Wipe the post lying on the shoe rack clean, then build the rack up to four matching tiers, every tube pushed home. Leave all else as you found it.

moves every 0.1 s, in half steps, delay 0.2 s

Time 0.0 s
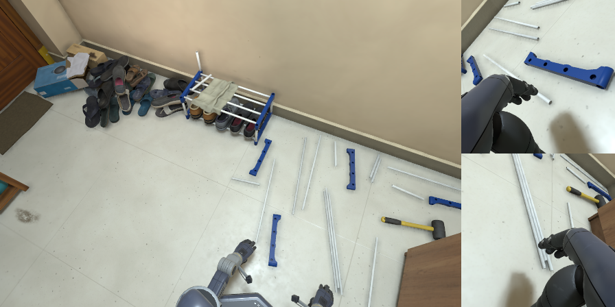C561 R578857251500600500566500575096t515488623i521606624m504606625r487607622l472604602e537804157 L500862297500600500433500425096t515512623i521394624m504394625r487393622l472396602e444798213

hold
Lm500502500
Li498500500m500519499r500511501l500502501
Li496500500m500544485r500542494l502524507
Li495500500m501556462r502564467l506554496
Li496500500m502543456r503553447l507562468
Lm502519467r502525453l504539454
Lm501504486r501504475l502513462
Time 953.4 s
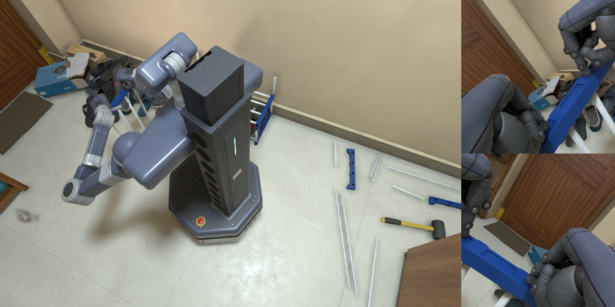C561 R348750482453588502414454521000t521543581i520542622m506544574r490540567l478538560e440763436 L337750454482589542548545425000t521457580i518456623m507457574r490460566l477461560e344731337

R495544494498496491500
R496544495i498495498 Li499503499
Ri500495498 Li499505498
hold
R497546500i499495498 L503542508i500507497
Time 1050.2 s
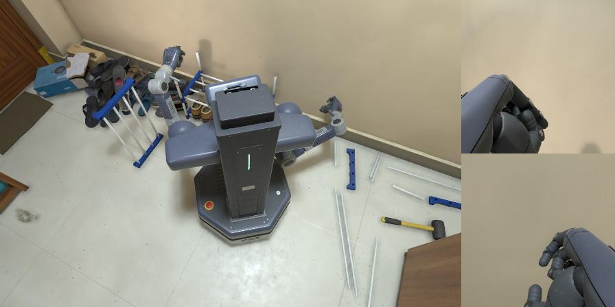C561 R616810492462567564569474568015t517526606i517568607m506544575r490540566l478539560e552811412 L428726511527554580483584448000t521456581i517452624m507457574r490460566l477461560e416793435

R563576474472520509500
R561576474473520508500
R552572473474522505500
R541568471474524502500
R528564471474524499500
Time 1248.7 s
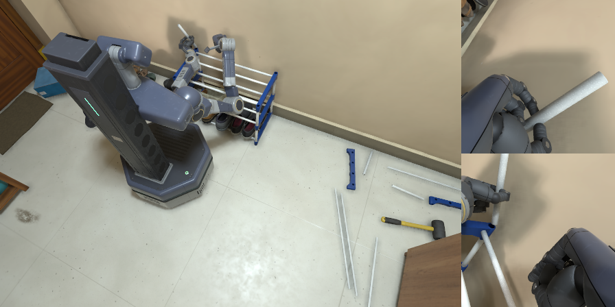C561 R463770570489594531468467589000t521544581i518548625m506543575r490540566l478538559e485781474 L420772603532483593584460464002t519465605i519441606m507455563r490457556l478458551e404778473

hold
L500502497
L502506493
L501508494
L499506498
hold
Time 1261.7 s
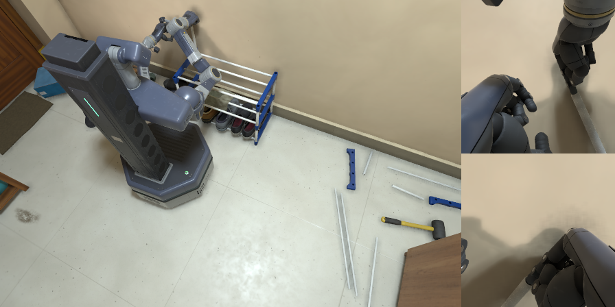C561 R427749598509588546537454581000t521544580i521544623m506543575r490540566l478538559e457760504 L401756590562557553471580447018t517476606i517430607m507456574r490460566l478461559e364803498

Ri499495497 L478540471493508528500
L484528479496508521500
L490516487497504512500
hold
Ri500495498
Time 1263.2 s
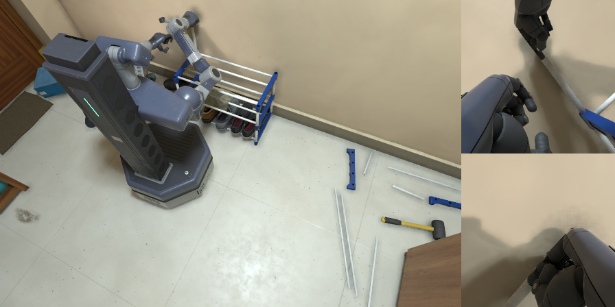C561 R427749598509588546537454581000t521544581i518544623m506543575r490540566l478538559e457760504 L394768581547576544445565447018t517476606i517430607m507456574r490460566l478461559e359805498

hold
hold
R502540503
R502550503
R504552502
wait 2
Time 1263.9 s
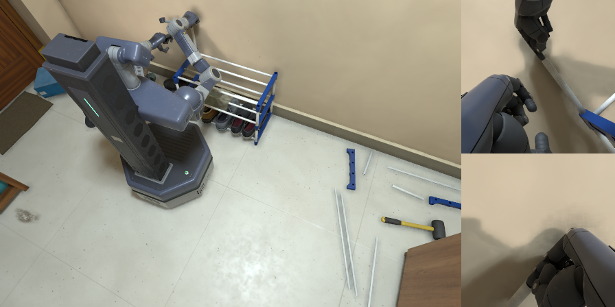C561 R427749598509588547537453580000t521544581i518542622m506543575r490540566l478538559e457760504 L394768580547576544445565447018t517476606i517430607m507456574r490460566l478461559e359805498

hold
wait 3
R502538503
R501526502e501496502
R501504502
R502478499
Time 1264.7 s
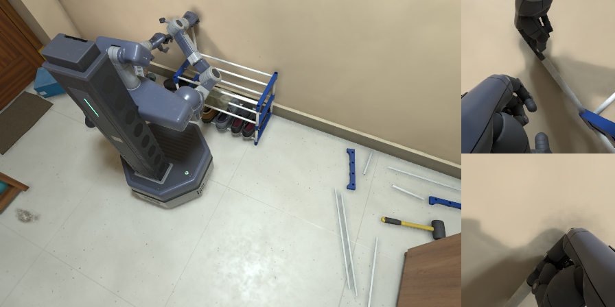C561 R427749598509588546537454580000t521544581i518543622m506543575r490540566l478538559e457760504 L394769581547576544445565447018t517476606i517430607m507456574r490460566l478461559e359805498

R509456486502496499500
R523440467510492497500i498506503
R547454447515486496500i498510505
R564470432519482496500i498511505e581546454
R572476423522478493500e587556436 L502500499501500502500
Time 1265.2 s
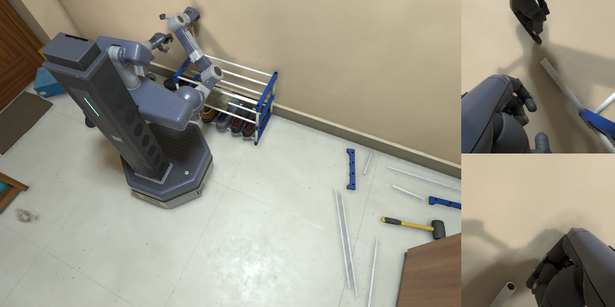C561 R431740594509587549533451581000t521544580i519539621m506543575r490540566l478538559e460757505 L394769581547576544445565447018t517476606i517430607m507456574r490460566l478461559e359805498

R572476420524476492500i500502501e580560427
R575478420525478493500e571560418
R575480420524478495500i500500501 L499500498
R575478420522476493500
R575478420524476492500
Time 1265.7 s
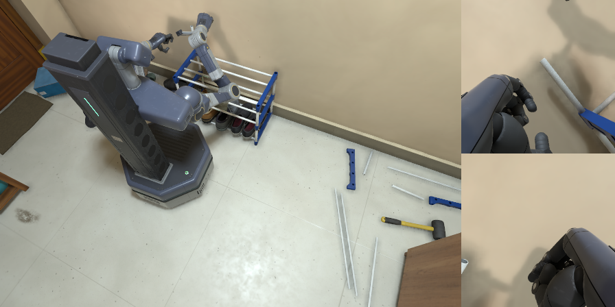C561 R451733574502574568514433573000t521544581i518548624m506543575r490540566l478538559e481771487 L394769581546576545444564447018t517476606i517430607m507456574r490460566l478461559e359805498

R574478422525478493500
R569478425524480495500
R554482442518484494500e517522427
R537488462512488496500
R518494481
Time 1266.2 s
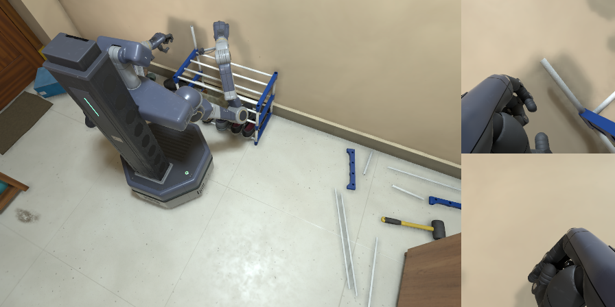C561 R470727554492557582496418557000t521544581i518547624m506543575r490540566l478538559e491785462 L394769581546576545444564447018t517476606i517430607m507456574r490460566l478461559e359805498

R505498494501498502500
hold
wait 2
Rt500500508i499509503
Rt498492529i497528505
Rt495468543i497543503
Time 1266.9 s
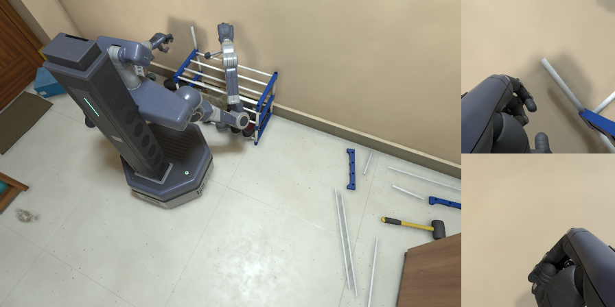C561 R473726550489554583493416554000t521544581i518547624m506543575r490540566l478538559e492786455 L394769581546577545444564447018t517476606i517430607m507456574r490460566l478461559e359805498

Rt495450534i499549497l500501500
Rt496451515i500535495l501501500
Rt499471501
Rt500488498i500509497
Rt500495499
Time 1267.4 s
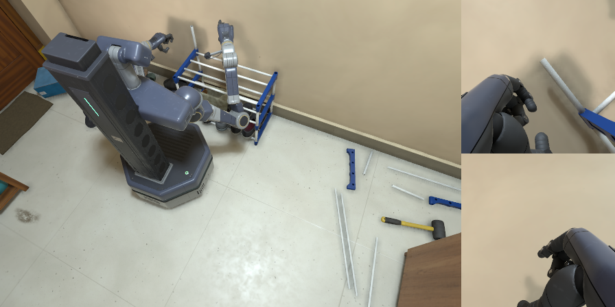C561 R473726550489554583493416554054t516501625i515597626m506543575r490540566l478539559e492786455 L394769581546576545444564447018t517476606i517430607m507456574r490460566l478461559e359805498

hold
hold
R514498492502504499500
R531496484504510499500
R553496475504516499500
R572496466504522499500
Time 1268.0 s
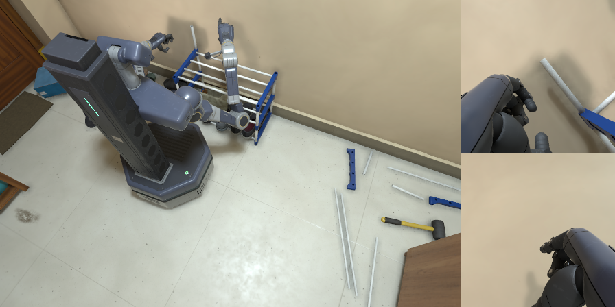C561 R475726550490554584494416554070t515487623i515602625m506543575r490540566l479539559e492787455 L394769581546576545444564447018t517476606i517430607m507456574r490460566l478461559e359805498

R584496459506528501500
R586498455506530501500
R584500449504530499500e491516464
R583504444504530499500e489516463
R581508441503530500500
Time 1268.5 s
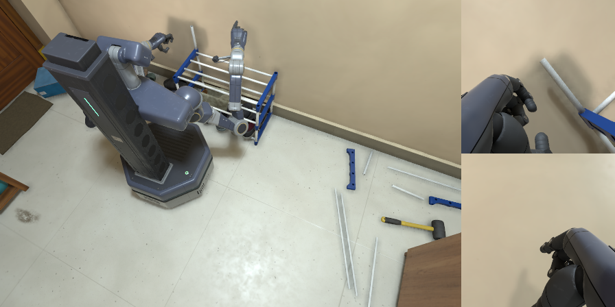C561 R495725540509550586505413550070t515487623i515602625m506543575r490540566l479539559e490791448 L394769581546576545444564447018t517476606i517430607m507456574r490460566l478461559e359805498

R578510441501530502500
R573512437500530500500
R569516432500530500500
R567518429498530501500
R563520427497530502500
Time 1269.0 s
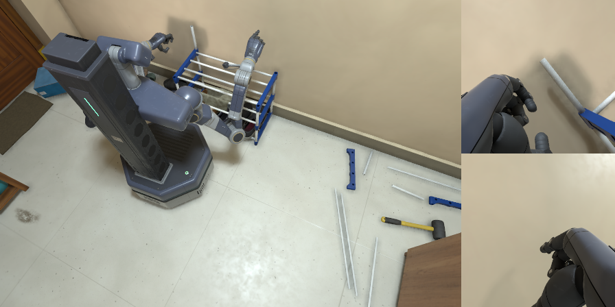C561 R518727524533548581519412544070t515487623i515602625m506543575r490540566l479539559e486795439 L394769581546577545444564447018t517476606i517430607m507456574r490460566l478461559e359805498

R558522424497530502500
R554526422498530504500e473516475
R551528419496530505500
R547528417495530504500
R542530416495528504500
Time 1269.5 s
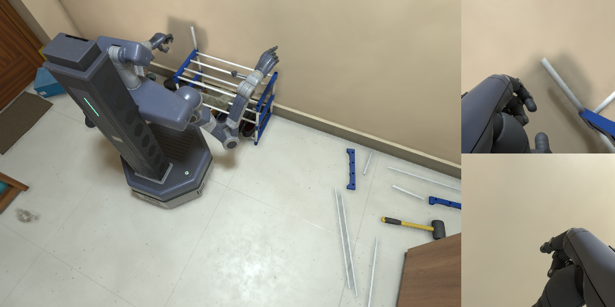C561 R537734503553550568533414538070t515487623i515602625m506543575r490540566l479539559e480800432 L394769581546576545444564447018t517476606i517430607m507456574r490460566l478461559e359805498

R536532415494528505500
R530534414492530506500
R526534412493528508500
R522532413493526508500
R518532421494526505500
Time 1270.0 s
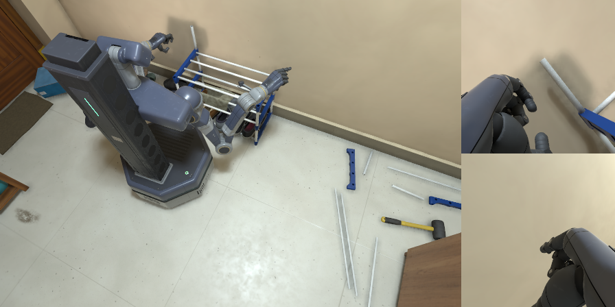C561 R548743479567556549547417532070t515487623i515602625m506543575r490540566l479539559e471804429 L394769581546576545444564447018t517476606i517430607m507456574r490460566l478461559e359805498

R513524440495520504500
R508514461497512502500
R506506481498506501500
hold
hold
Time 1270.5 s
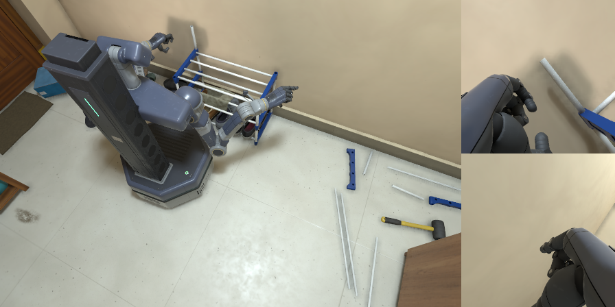C561 R553751460572562532556421525070t515487623i515602625m506543575r490540566l479539559e465807428 L394769581546577545444564447018t517476606i517430607m507456574r490460566l478461559e359805498

R497498500
B500499500
B500494502
B499483504
B499470506
R503502498 B499459508
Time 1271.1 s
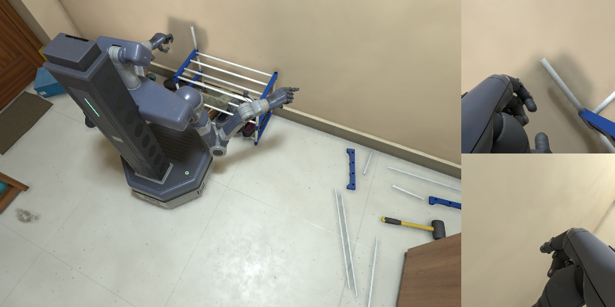C561 R554751459572562532556421525070t515487623i515602625m506543575r490540566l479539559e466807427 L394769580546576545445564447018t517476606i517430607m507456574r490460566l478461559e360805497

B499450510
B498444512
B498439513
B498437513
B499437512
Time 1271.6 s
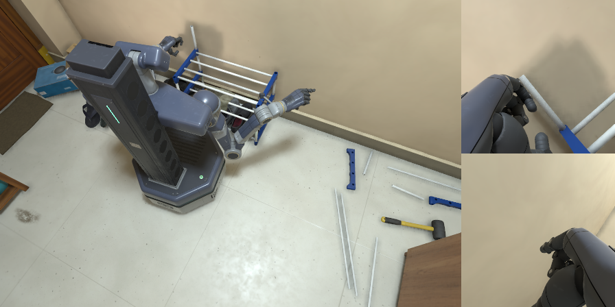C561 R575751456571562534556421527070t515487623i515602625m506543575r490540566l479539559e488807421 L411769572545576546446564445018t517476606i517430607m507456574r490460566l478461559e380805488

B499440512
B499446511
R497496500500500500500 B498454510
B499464508
B499474505
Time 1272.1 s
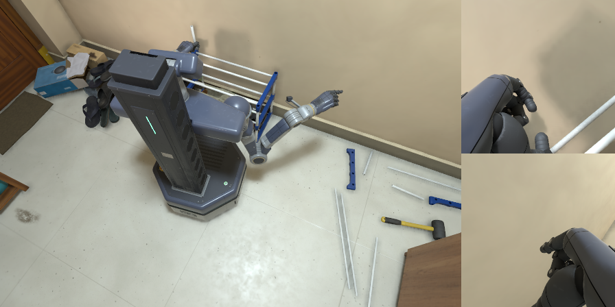C561 R605752453569562537555421529070t515487623i515602625m506543575r490540566l479539559e519807414 L436769561542577548449564443018t517476606i517430607m507456574r490460566l478461559e408805475

B500486502
B499493502
B498490503
B497478505
B496465507
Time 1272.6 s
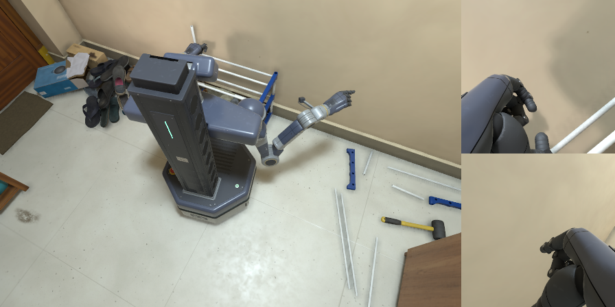C561 R616751452568562539554422531070t515487623i515602625m506543575r490540566l479539559e532807412 L445769557542577549450564442018t517476606i517430607m507456574r490460566l478461559e419805471

B494455510
B493447512
B492442513
B492438514
B492437514
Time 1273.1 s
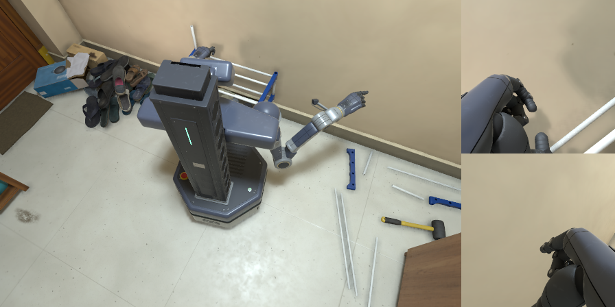C561 R633751450567562541553421532070t515487623i515602625m506543575r490540566l479539559e550807407 L459769549540576550452564441018t517476606i517430607m507456574r490460566l478461559e436805462

B492439514
B492443513
B493449511
B494457509
B495467508
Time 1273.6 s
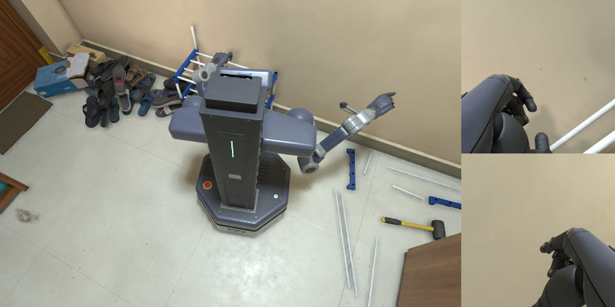C561 R663751447565562544551422535070t515487623i515602625m506543575r490540566l479539559e582807399 L484769537537577553455564438018t517476606i517430607m507456574r490460566l478461559e465805449

B497478505
B499490502
B500491502
B499479505
B499465508
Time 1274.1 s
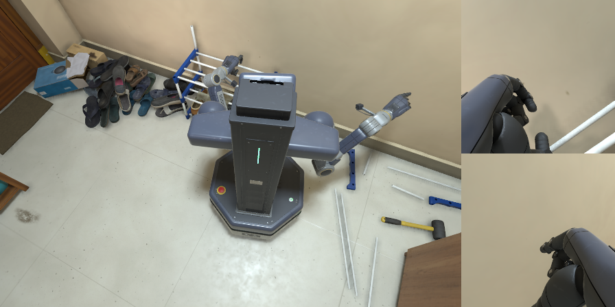C561 R677751446564562546551422536070t515487623i515602625m506543575r490540566l479539559e597807396 L496769531536577553457564437018t517476606i517430607m507456574r490460566l478461559e479805443

B499460509
B499466507
B500481504
hold
hold
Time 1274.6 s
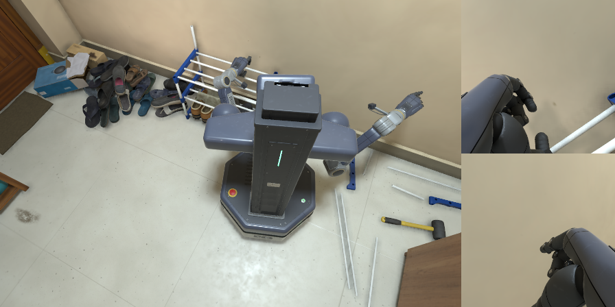C561 R692752447562562547550422537070t515487623i515602625m506543575r490540566l479539559e613807396 L508769528534577554458564436018t517476606i517430607m507456574r490460566l478461559e493805439

hold
hold
hold
hold
R500500500t500501500i500499500
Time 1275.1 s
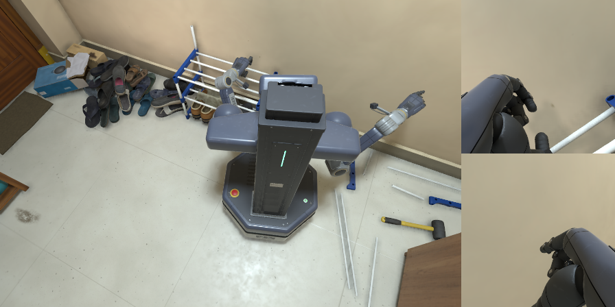C561 R692751447562562547549422538070t515487623i515602625m506543575r490540566l479539559e614807396 L509769528535577554458564436018t517476606i517430607m507456574r490460566l478461559e494805439

R503514500500504503500t500509501i500491500
R510532503500508507500t500513501i500490500
R516558505500514513500t500514500
R523580507499520518500t500513494i500491489
R527592509499522518500t500513487i500488483
R529596508497524520500t501512484i501489484
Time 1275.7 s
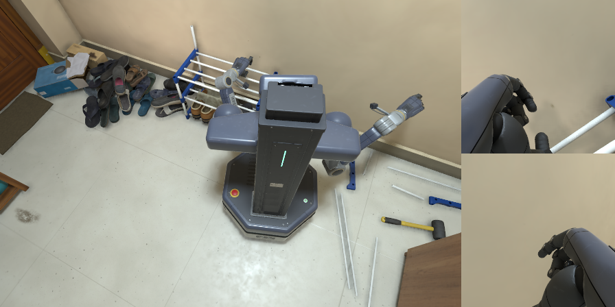C561 R695759448562566543556425534053t515500624i515591625m506543575r490540566l479539559e609808397 L509769528535576554458564436018t517476606i517430607m507456574r490460566l478461559e495805439

R529600508499526521500t501510488i501491491
R530600510499526521500t501513493i501490497
R532600509499524521500t499502500i500499500m500500499
R532598509499524521500t500510497i501491497m500500497r500501498l500500498
R529598508499524521500t500501500i500497500m500500499r500501500l500500501
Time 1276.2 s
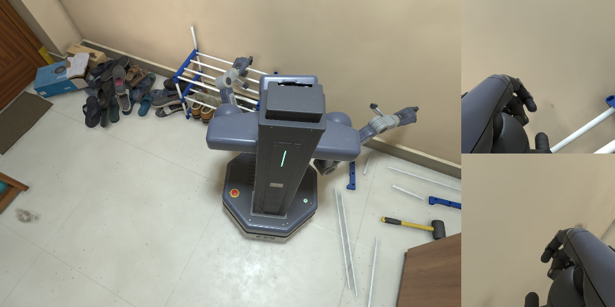C561 R703787450556578529576438520025t517518607i516574608m506543575r490540566l479539559e601810399 L509769528535577554458564436018t517476606i517430607m507456574r490460566l478461559e495805439

R528598507499524521500t501502499m500500501r500500501l500500501
R517598502499526521500t501500500l500500501e514496505
R505598496499526521500t501504498i501494498m501500500r500500499l500500499
R493598490499524521500t501511496i502488495m500500497r500500497l500500497
R480598487499524521500t500501500i500501500m500501500r499500500l501500500
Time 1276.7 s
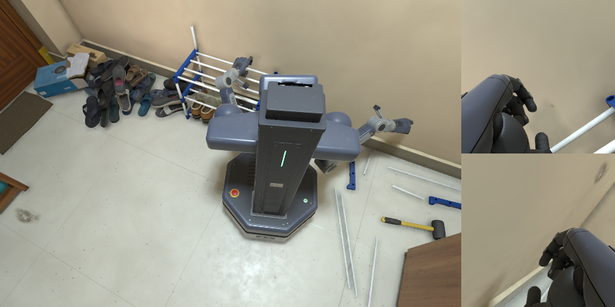C561 R710815452543589516590456502017t517524607i517569608m506543574r490540566l479539560e603810401 L509769528535577554458564436018t517476606i517430607m507456574r490460566l478461559e495805439

R475600484499524521500m500500501r500500501l500500501
R475600484500524520500m500500502
R475598484499524521500t500497501
R475598484499524521500
R475598484499524521500
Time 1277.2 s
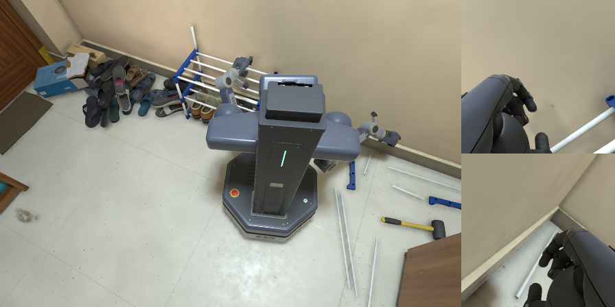C561 R704844448527596507595475481014t517527606i517568607m506543574r490540566l478539559e602810403 L509769528535577554458564436018t517476606i517430607m507456574r490460566l478461559e495805439

R474598482499524521500
R477594483499522521500
R479588486499520518500
R484564489500516513500
R490540493500512510500
